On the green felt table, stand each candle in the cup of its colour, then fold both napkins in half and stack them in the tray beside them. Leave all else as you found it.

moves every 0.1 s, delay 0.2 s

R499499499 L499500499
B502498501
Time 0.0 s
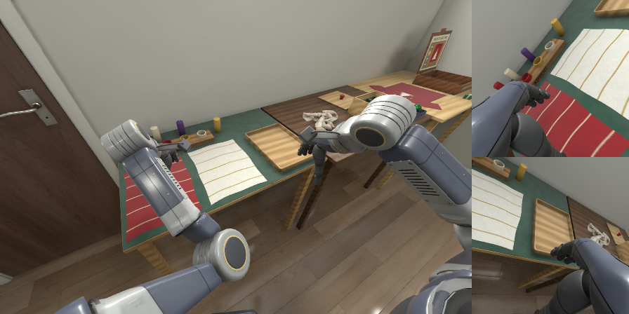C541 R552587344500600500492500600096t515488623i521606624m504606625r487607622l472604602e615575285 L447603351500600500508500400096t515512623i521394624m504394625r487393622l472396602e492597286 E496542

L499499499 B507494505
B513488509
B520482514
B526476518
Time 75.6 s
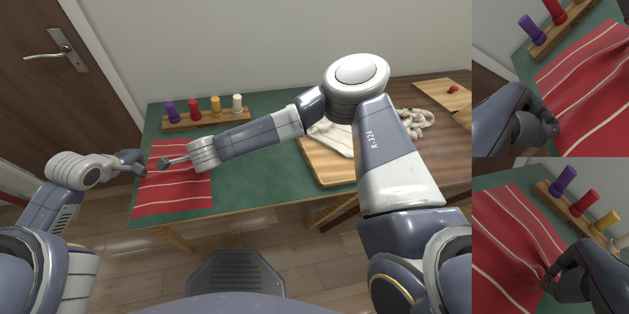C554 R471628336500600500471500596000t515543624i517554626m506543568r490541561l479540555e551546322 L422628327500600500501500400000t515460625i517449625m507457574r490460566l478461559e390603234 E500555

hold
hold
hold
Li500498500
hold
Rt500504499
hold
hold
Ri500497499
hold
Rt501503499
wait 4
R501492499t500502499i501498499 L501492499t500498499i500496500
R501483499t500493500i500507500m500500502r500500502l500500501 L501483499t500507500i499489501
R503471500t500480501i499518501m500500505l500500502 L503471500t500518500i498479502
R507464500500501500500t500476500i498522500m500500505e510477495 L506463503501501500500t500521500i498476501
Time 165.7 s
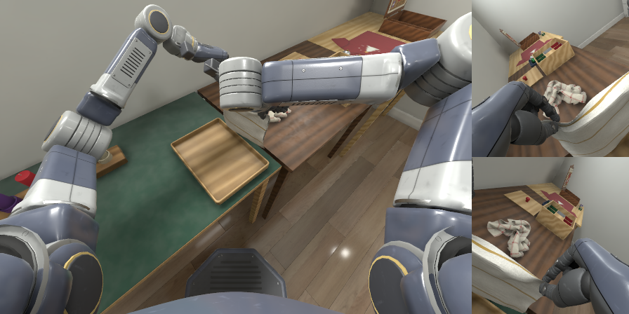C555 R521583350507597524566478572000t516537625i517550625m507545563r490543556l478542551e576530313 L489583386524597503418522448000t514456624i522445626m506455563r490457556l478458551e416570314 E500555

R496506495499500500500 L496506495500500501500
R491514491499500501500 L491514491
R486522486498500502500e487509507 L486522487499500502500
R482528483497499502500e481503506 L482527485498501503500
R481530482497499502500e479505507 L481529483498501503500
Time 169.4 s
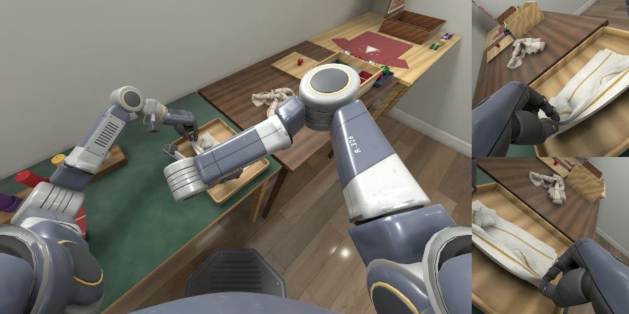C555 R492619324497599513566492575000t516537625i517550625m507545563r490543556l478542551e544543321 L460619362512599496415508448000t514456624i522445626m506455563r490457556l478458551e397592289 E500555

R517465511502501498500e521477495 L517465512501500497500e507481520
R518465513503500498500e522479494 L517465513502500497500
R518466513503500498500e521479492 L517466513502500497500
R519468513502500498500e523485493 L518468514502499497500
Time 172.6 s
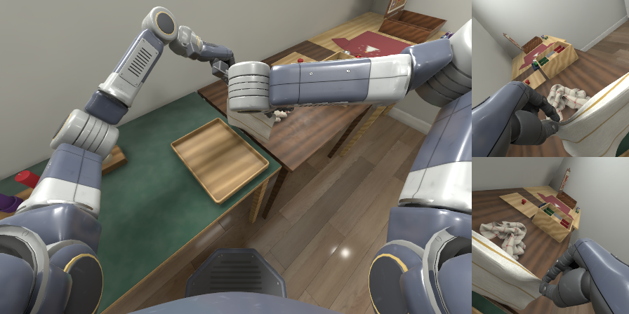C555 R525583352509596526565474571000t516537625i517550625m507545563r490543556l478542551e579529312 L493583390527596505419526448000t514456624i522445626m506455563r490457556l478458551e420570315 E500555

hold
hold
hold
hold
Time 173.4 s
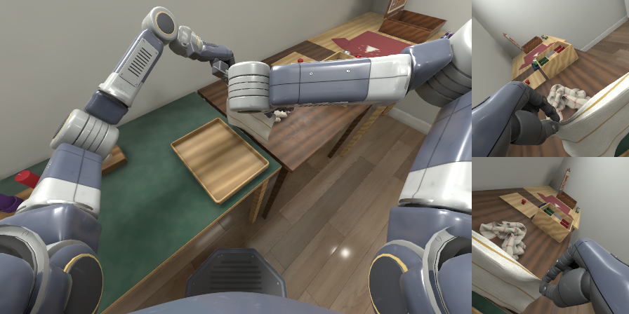C555 R525583352509596526565474571000t516537625i517550625m507545563r490543556l478542551e579529312 L493583390527596505419526448000t514456624i522445626m506455563r490457556l478458551e420570315 E500555

hold
hold
hold
hold
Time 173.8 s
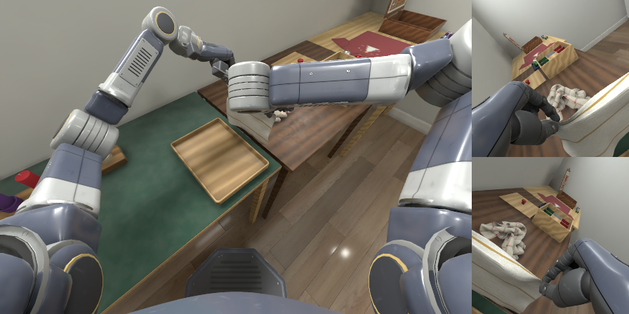C555 R525583352509596526565474571000t516537625i517550625m507545563r490543556l478542551e579529312 L493583390527596505419526448000t514456624i522445626m506455563r490457556l478458551e420570315 E500555

R500501499 L500501498500497500500
R499502499 L500502498500493500500
R499504498499500501500 L499504498499489501500
R499505498 L499506498499485501500
R499507498 L499507497499483501500
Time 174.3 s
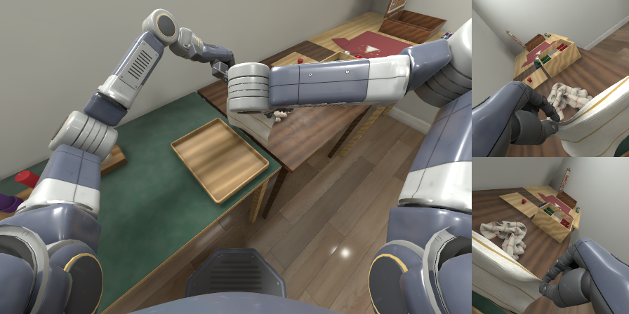C555 R525584352509596525566475571000t516537625i517550625m507545563r490543556l478542551e579530312 L493584390526596507424525440000t514456624i522445626m506455563r490457556l478458551e417571314 E500555

R499508498499500501500 L499507497499483501500e491499496
R499507498 L500507497499484501500e493497497
R499506498499500501500 L500506498499484500500e495497498
R499505498 L500505498500488500500
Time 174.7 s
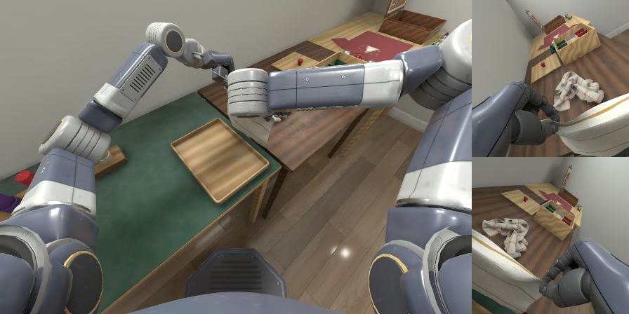C555 R524587352508597524566477572000t516537625i517550625m507545563r490543556l478542551e579532313 L492587389523597511439523424000t514455624i522445626m506455563r490457556l478458551e413572312 E500555

R499503498 L500503498500492500500
hold
hold
hold
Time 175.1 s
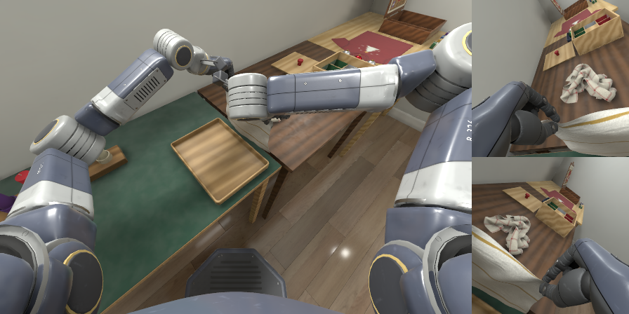C555 R524589351507597524566478572000t516537625i517550625m507545563r490543556l478542551e578533314 L492589389521597514452523415000t513455624i522445626m506455563r490457556l478458551e412571311 E500555

hold
hold
L500500498500499501500
hold
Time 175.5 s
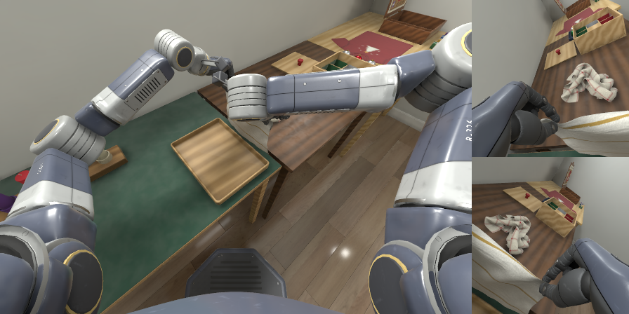C555 R524589351507597524566478572000t516537625i517550625m507545563r490543556l478542551e578533314 L492589389521597514452523415000t513455624i522445626m506455563r490457556l478458551e412571311 E500555

L500499499500500500500
L500499499
hold
hold
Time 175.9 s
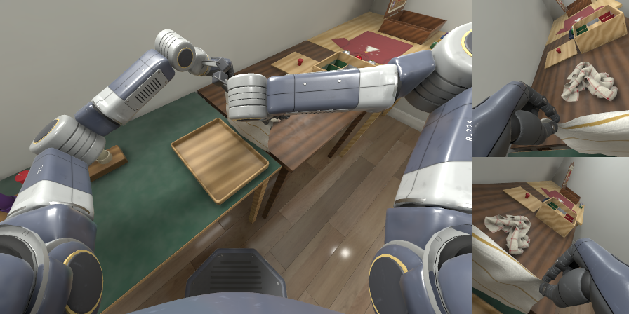C555 R524589351507597524566478572000t516537625i517550625m507545563r490543556l478542551e578533314 L492590389520597514452522415000t513455624i522445626m506455563r490457556l478458551e412571311 E500555

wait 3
R498507497499499501500 L497507497
R494515494e495506504 L493514494499501501500
R489520490499499501500e489510507 L489520490498501501500
R484523486498500501500e483506508 L484523486498500501500
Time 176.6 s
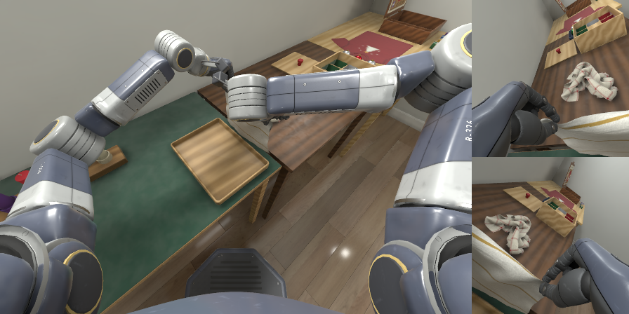C555 R523593350506597523565479573000t516537625i517550625m507545563r490543556l478542551e577534314 L490593388520597513452522415000t513455624i522445626m506455563r490457556l478458551e411573310 E500555

R481523483498500502500e478501507 L481523483498500501500
R480521482498500502500e477503507 L479521482497501502500
R479521481498499502500e475501506 L479521482497501502500
R479521481498500502500e475503506 L480521482497500502500
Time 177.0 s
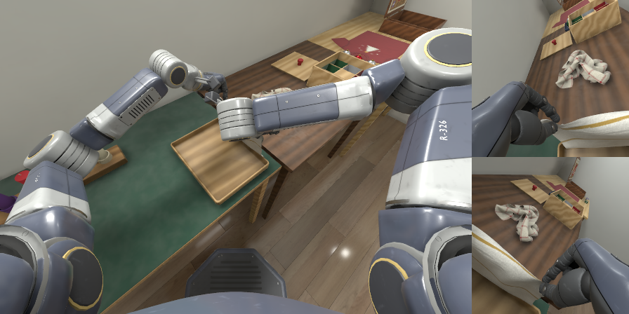C555 R516602344504598521566482573000t516537625i517550625m507545563r490543556l478542551e569536318 L484602382519598511451519415000t513455624i522445626m506455563r490457556l478458551e404579304 E500555

R480520482497500502500e477510506 L480521482497500502500
R480521482497500503500e479515506 L479521482497500502500
R480522482497499503500 L480521482497501502500
R480521482497499503500 L480521482497501502500
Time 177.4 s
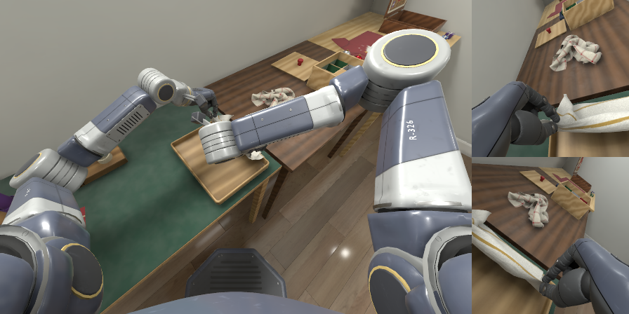C555 R505612336500599516566488574000t516537625i517550625m507545563r490543556l478542551e558539320 L473613373516599506451513414000t513455624i522445626m506455563r490457556l478458551e398585295 E500555

R480521482497500503500 L480521482497500502500
R481520482497500502500 L481520483497500502500e490507482
R483518483498499502500 L482518484497501502500
R484516485 L484516485
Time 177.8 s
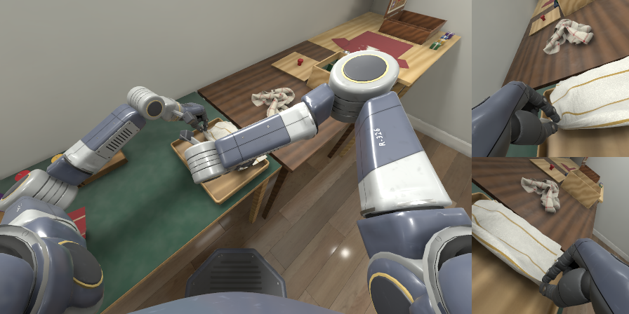C555 R497621329497599512566493575000t516537625i517550625m507545563r490543556l478542551e549548322 L465621366513599502450508414000t513455624i522445626m506455563r490457556l478458551e393590286 E500555

R485514486499500501500e481511499 L486514486
R487512487e482509498 L487512488
R489511489e482508497 L488510489
R491509491 L490508491
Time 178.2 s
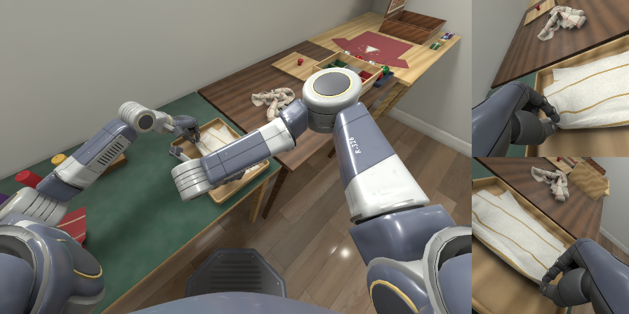C555 R490628322495599510565495575000t516537625i517550625m507545563r490543556l478542551e540554321 L458629360512599500449506414000t513455624i522445626m506455563r490457556l478458551e390594277 E500555

R495504494 L495505494
R499501497
hold
hold
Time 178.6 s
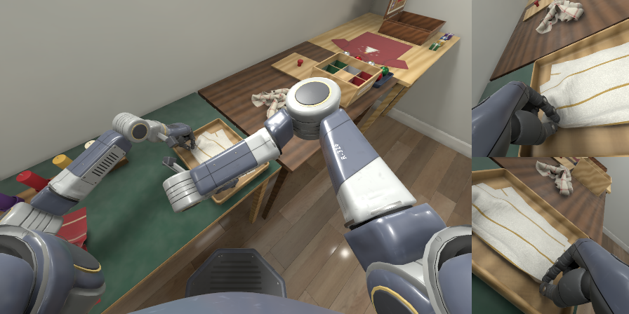C554 R487632319495599510566495575000t516537625i517550625m507545563r490543556l478542551e537556321 L455633357512599500449506414000t513455624i522445626m506455563r490457556l478458551e390596273 E500555

hold
hold
R505492503501500499500 L505492503500501500500
R510484507 L510483507501502500500
R515475511502500499500 L515475511501503499500
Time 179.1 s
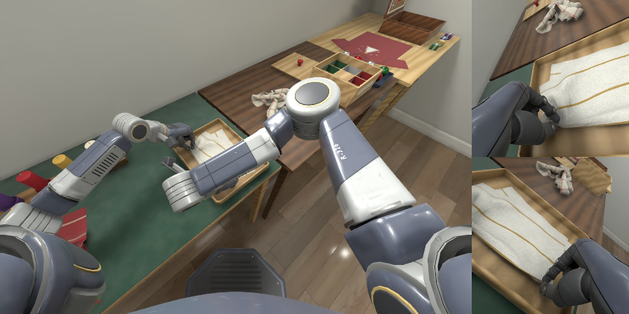C554 R487631320496599511565494575000t516537625i517550625m507545563r490543556l478542551e537555321 L455631358512599499449506414000t513455624i522445626m506455563r490457556l478458551e390595275 E500555

R519469514502500498500e521476501 L518469514501504499500
R519466515502501498500e518463497 L520465515502505499500
R520466515502501498500e520462495 L520465515502505498500
R520467515503500498500e521470494 L519466515503504498500
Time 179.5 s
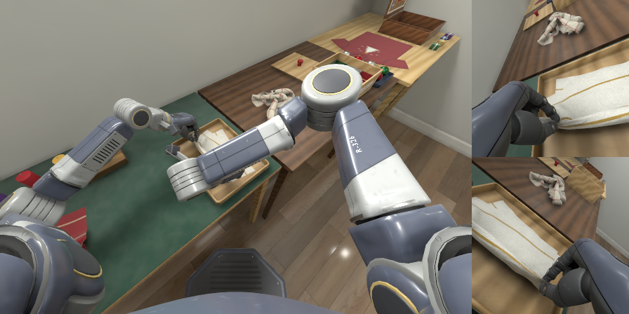C555 R493620325498599513565492575000t516537625i517550625m507545563r490543556l478542551e545543321 L461620363513599500444508417000t513455624i522445626m506455563r490457556l478458551e392589285 E500555

R519468514503500498500e522477494 L519468515503504498500
R519469514502501498500e522479493 L519469515502504498500
R520470514502501498500 L519470515502504498500
R519473514502500498500 L519473515503504498500
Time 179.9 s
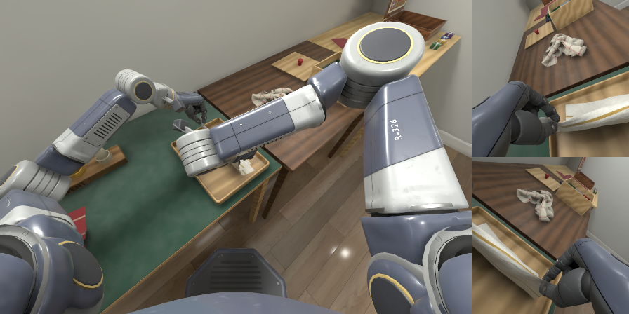C555 R502605332501599517566487574000t516537625i517550625m507545563r490543556l478542551e555531318 L470605371516599503439512422000t513455624i522445626m506455563r490457556l478458551e396581296 E500555

R519476514502500498500e523492494 L519476515503504498500e514484518
R519481514502500498500e523500497 L519480515502503499500
R519485514502500499500e521501496 L518485514502502499500
R517490512502501499500e519505498 L516490512
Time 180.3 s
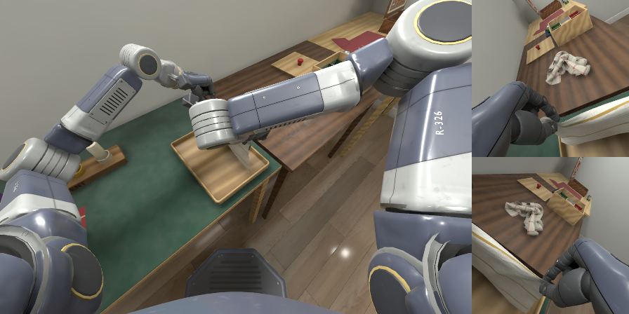C555 R510594339503598519565483574000t516537625i517550625m507545563r490543556l478542551e565527315 L478594378519598505435516426000t513455624i522445626m506455563r490457556l478458551e402574304 E500555

R514494510 L513493510501501499500
R508497505 L508496505
hold
L499499499
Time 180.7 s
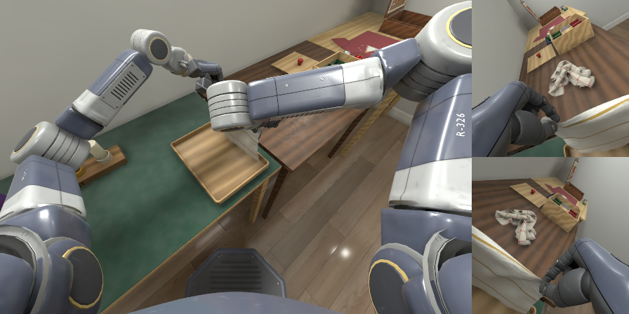C555 R516590345505598521566481573000t516537625i517550625m507545563r490543556l478542551e571528314 L484590383520598506433518428000t513455624i522445626m506455563r490457556l478458551e407571308 E500555

hold
hold
hold
hold
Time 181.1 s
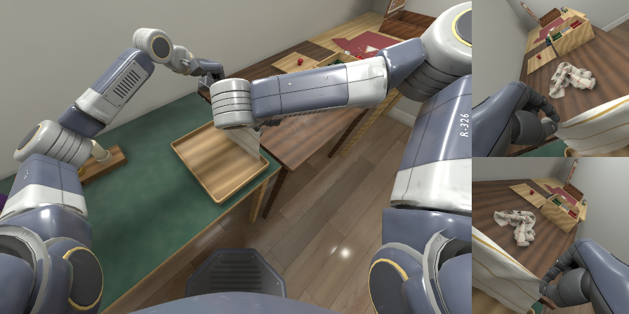C555 R517590345505598521566481573000t516537625i517550625m507545563r490543556l478542551e571528314 L484590383520598506433518428000t513455624i522445626m506455563r490457556l478458551e407571308 E500555

hold
hold
hold
hold
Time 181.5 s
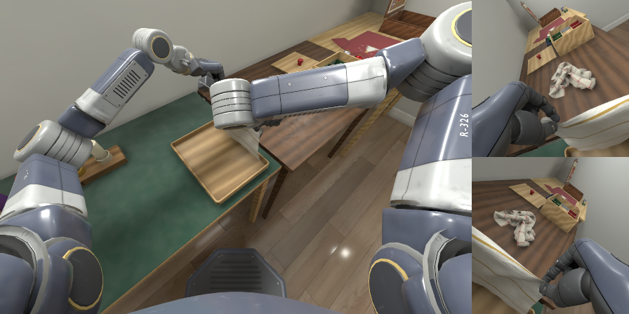C555 R517590345505598521566481573000t516537625i517550625m507545563r490543556l478542551e571528314 L484590383520598506434518428000t513455624i522445626m506455563r490457556l478458551e407571308 E500555

hold
hold
hold
hold
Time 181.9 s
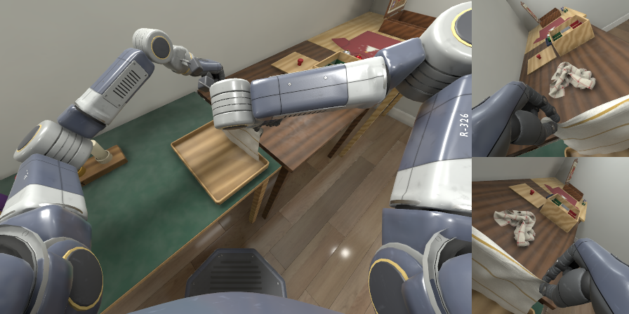C555 R517590345505598521566481573000t516537625i517550625m507545563r490543556l478542551e571528314 L484590383520598506433518428000t513455624i522445626m506455563r490457556l478458551e407571308 E500555

hold
hold
hold
hold
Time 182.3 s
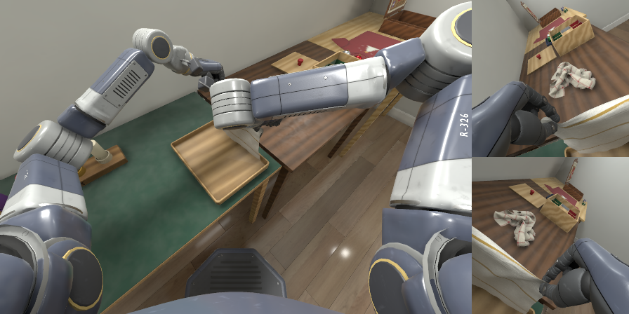C555 R517590345505598521566481573000t516537625i517550625m507545563r490543556l478542551e571528314 L484590383520598506433518428000t513455624i522445626m506455563r490457556l478458551e407571308 E500555

hold
hold
hold
hold
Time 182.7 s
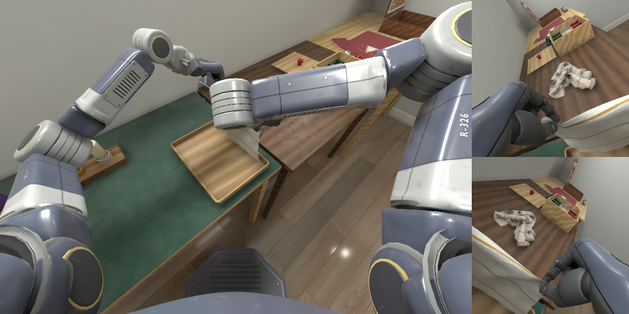C555 R517590345505598521566481573000t516537625i517550625m507545563r490543556l478542551e571528314 L484590383520598506433518428000t513455624i522445626m506455563r490457556l478458551e407571308 E500555

hold
hold
hold
hold
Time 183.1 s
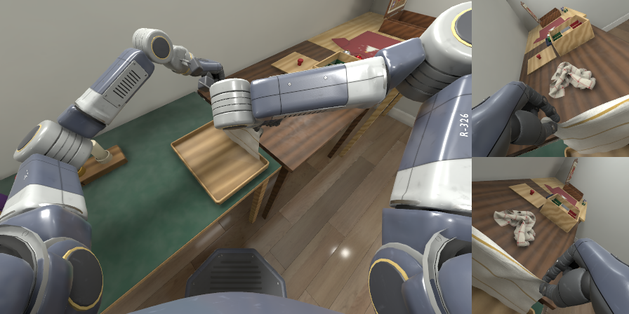C555 R517590345505598521566481573000t516537625i517550625m507545563r490543556l478542551e571528314 L484590383520598506433518428000t513455624i522445626m506455563r490457556l478458551e407571308 E500555

hold
hold
hold
hold
hold
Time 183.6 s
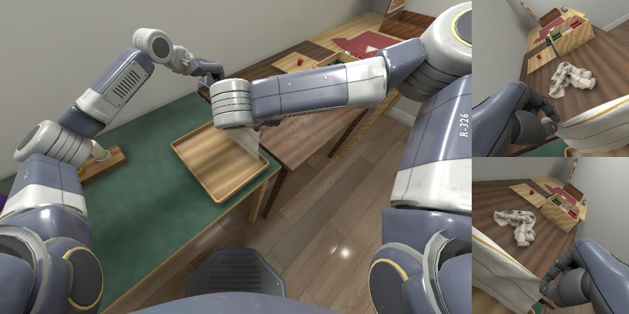C555 R517590345505598521566481573000t516537625i517550625m507545563r490543556l478542551e571528314 L484590383520598506433518428000t513455624i522445626m506455563r490457556l478458551e407571308 E500555

R499507499 L500508498
R498516498499499501500 L498516497
R495523495 L494522494499500501500
R491526491498500502500e490513507 L491525490499500502500
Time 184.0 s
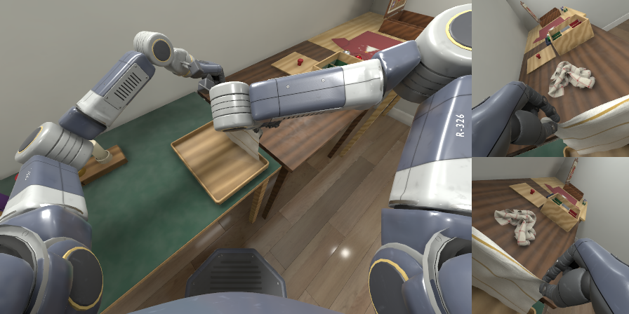C555 R516595344504598520565482573000t516537625i517550625m507545563r490543556l478542551e571530315 L483595383520598506433518428000t513455624i522445626m506455563r490457556l478458551e406574307 E500555

R486526487498500502500 L487526486498500502500
R482524484498500502500 L482525484498500502500
R480524482498499502500e477508506 L480524483498501502500e487512483
R481524482497499502500e475503504 L480524482498501503500
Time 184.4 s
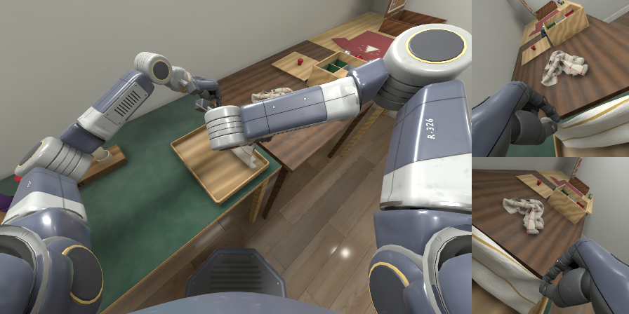C555 R509606338501598517566486574000t516537625i517550625m507545563r490543556l478542551e564537319 L477606377517598503433514427000t513455624i522445626m506455563r490457556l478458551e402581301 E500555

R481524482497500503500e476510504 L481524482497500503500
R481524482497500503500 L481524482497500502500
R481524483498500502500 L480524483498501502500
R481523483498500502500 L481523483498501502500
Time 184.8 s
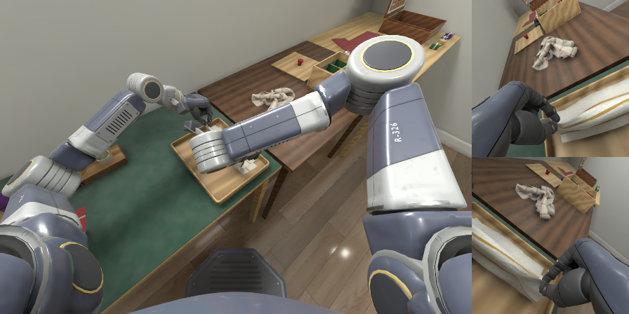C555 R501616332498599514566491575000t516537625i517550625m507545563r490543556l478542551e554541321 L469616370514599500432510427000t513455624i522445626m506455563r490457556l478458551e396586293 E500555

R481521483498499502500 L482521483498500502500
R483518484 L483518485498500502500
R486516486499500501500e480511499 L485515486e493506484
R487513487 L487513487
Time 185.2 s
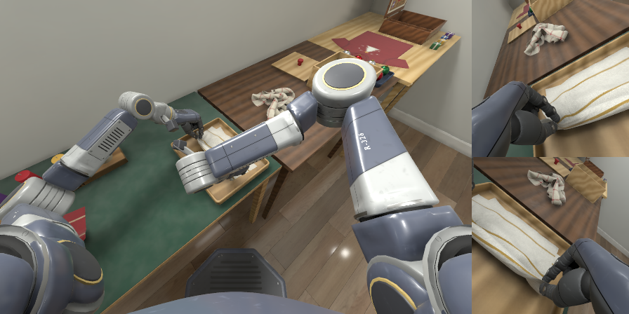C555 R492626324496599511565494575000t516537625i517550625m507545563r490543556l478542551e544550322 L460627362511599497432505427000t513455624i522445626m506455563r490457556l478458551e393592284 E500555

R488511488 L488511489
R490509490 L490509491
R495505495 L495505494
hold
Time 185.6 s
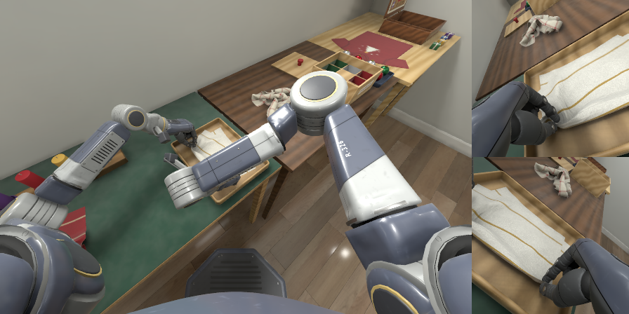C555 R487631320496599511566495575000t516537625i517550625m507545563r490543556l478542551e537554321 L455631358511599497432505427000t512454623i522445626m506455563r490457556l478458551e391595277 E500555

hold
hold
hold
hold
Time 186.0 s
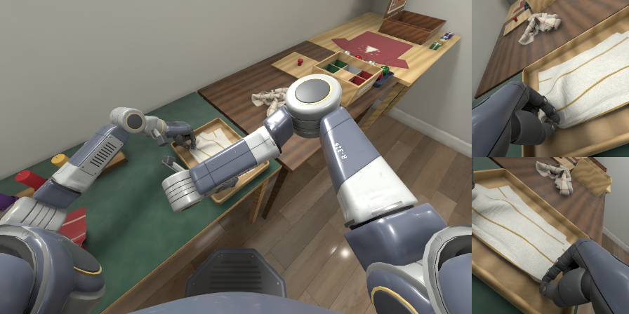C555 R487631320495599511566495575000t516537625i517550625m507545563r490543556l478542551e536554321 L455632358511599496432505427000t512454623i522445626m506455563r490457556l478458551e391595276 E500555

Rt501519493i502483493m500500501r500500501l500500501 Lt505486494i497516492m500500501r500500501
R501498499t500504497i500500498m500499505r500499504l501498502 L500498499t504503499i496503497m500501505r500501502l501501503
R501497499t499487500i497519501m500499509r500498508l501498504 Lt504521501i496486500m500499507r500502505l501502507
R501497499t499481500i496524501m500501507r500499506l501498507 L501497500t506527502i497480501m500501509r500502508l500502505
R501497499t499481500i497524500m500500506r500499503 L501496499t503525501i497478501m500501507
R501496499t500490500i499512499r500500502 L501495499t500512500i498490500m500500502r500501505l500500502
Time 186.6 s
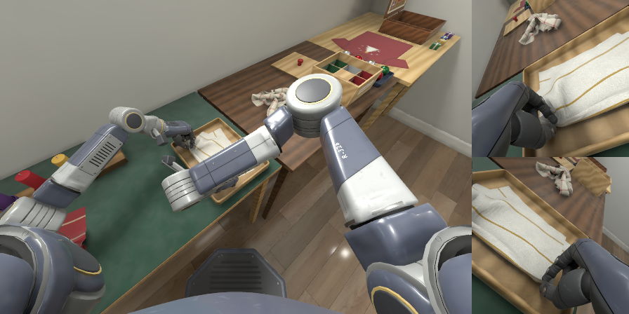C555 R487631320495599511566495575012t515527625i516565626m507544571r490541563l479539555e537554321 L454631358511599496432505427011t515471624i517434625m506455570r490459561l479460557e391595277 E500555

R502493500i500504499r500500502l500500502 L503493501m500500502r500500502
R505489503r500500502 L505489503m500500501
R508481506500500501500 L507480506500501501500l500500501
R509472508499500501500r500499501e518480501 L509471509499502501500e500478522
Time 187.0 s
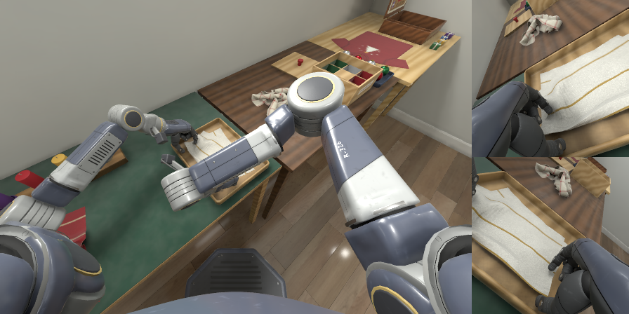C555 R487628320495599511565495575028t515517625i515576625m507544574r490541565l479539559e538552321 L455629358511599496431505427028t515483624i515424625m506456574r490460566l478460558e391594278 E500555

R510468510e519476500 L510468511499504501500
R510470511e517473498 L509469511500506501500
R508476509e512472496 L508475509500505500500
R505483507e508479496 L506483507500503500500
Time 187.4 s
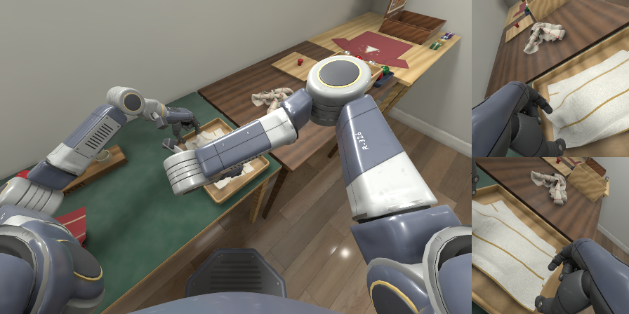C555 R491617324494599510565496575028t515517625i515576625m507544574r490540566l479539560e546542321 L458617363510599495428503431028t515483624i515424625m506457574r490459566l478461559e391584288 E500555

R503491503 L504491503501502500500
hold
hold
hold
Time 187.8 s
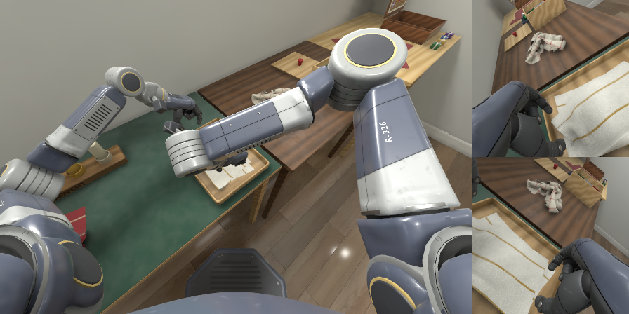C555 R493610327495599510565496575028t515517625i515576625m507544574r490540566l479539560e548537320 L460610365509599495425504434028t515483624i515424625m506457574r490459566l478461559e392581291 E500555

hold
L502502503498500502500t500496500i500505500
L503505507495501505500t500488500i500512500
L505509512492502509500t500488500i500512500
L507512515490502511500t500489500i500506500
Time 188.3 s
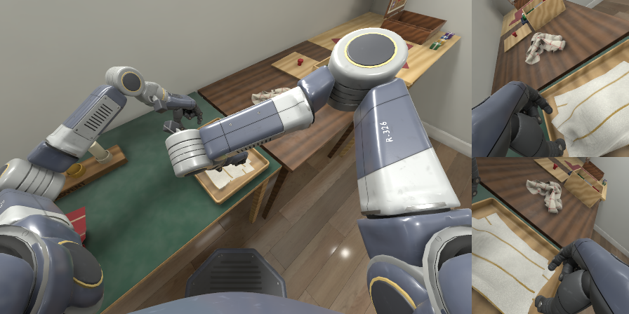C555 R493610327495599510565496575028t515517625i515576625m507544574r490540566l479539560e548537320 L461612367506599491425499434021t515479624i515429626m506457574r490459566l478461559e394580294 E500555

L508513517490502513500t500497500i500505500
L508514517490502513500t500497500i500503500
L507517515490502512500t501497499i501507499m500500499l501500500
L506519512492502510500t500498500i500501500m499500500l501500501
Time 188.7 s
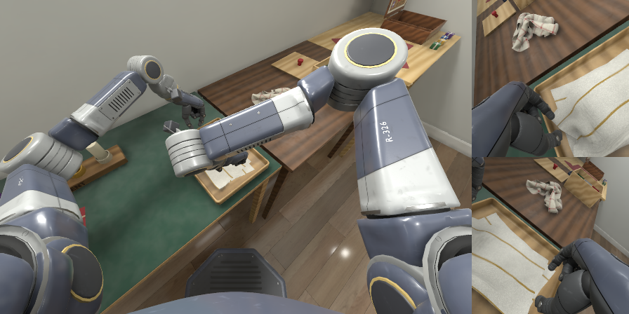C555 R493611327495599510566496575028t515517625i515576625m507544574r490540566l479539560e548537320 L463618374488596475425475439008t515469624i515437626m506457574r490459566l478461559e407572308 E500555

L503519507496501506500
L501517503499500502500m500500501
L500511500
hold
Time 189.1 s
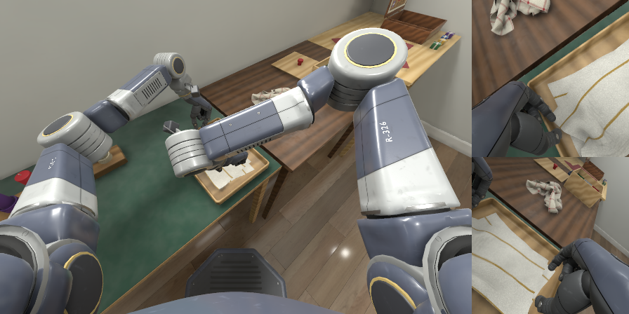C555 R492611327495599510566496575028t515517625i515576625m507544574r490540566l479539560e547537319 L463625377478592468427463443005t515468624i515439626m506456574r490459566l479461560e417572313 E500555

hold
hold
hold
hold
L501498499
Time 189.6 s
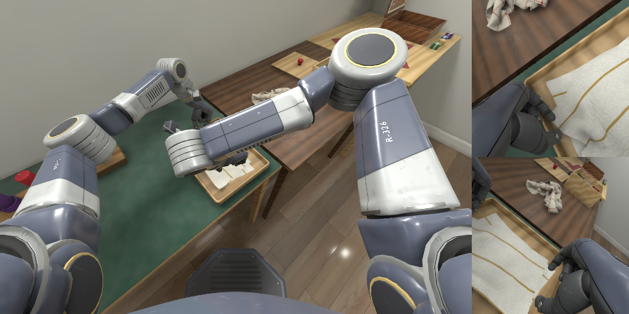C555 R492611327495599510565496575028t515517625i515576625m507544574r490540566l479539560e547537320 L464627378478592468427463443005t515468624i515439626m506456575r490459566l479461560e417572313 E500555

hold
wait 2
L501505499
L501511499
L501511499500501501500
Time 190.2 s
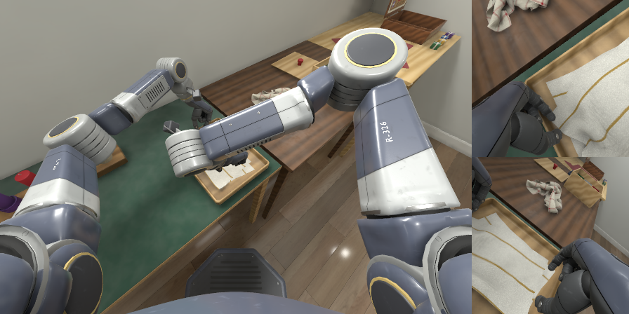C555 R492611327495599510566496575028t515517625i515576625m507544574r490540566l479539560e547537320 L464628378478592468427463443005t515468624i515439626m506456575r490459566l479461560e417573313 E500555

L502508499e504501501
L504504501501500500500e504498502
L506502502
L509502504
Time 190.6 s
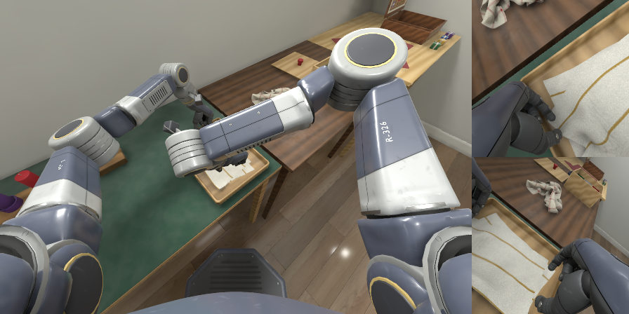C555 R493611327495599510566496575028t515517625i515576625m507544574r490540566l479539560e547537320 L465632378478592469427463443005t515468624i515439626m506457574r490459566l479461560e418573314 E500555

L510501505
L509501505i500499500
L509501505
L509501505i500498500m500499501
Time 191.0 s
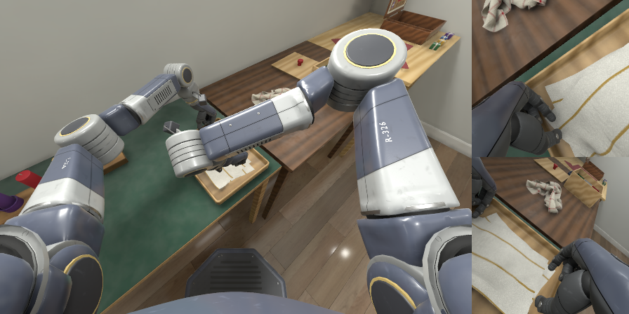C555 R492611327495599510565496575028t515517625i515576625m507544574r490540566l479539560e547537320 L468632380478592469427463443004t515468624i516440625m506457574r490459566l479461560e422573316 E500555

L509500504i499497501
L508500504i499496501
L508500504i499496501m499499500
L505500502i499495501
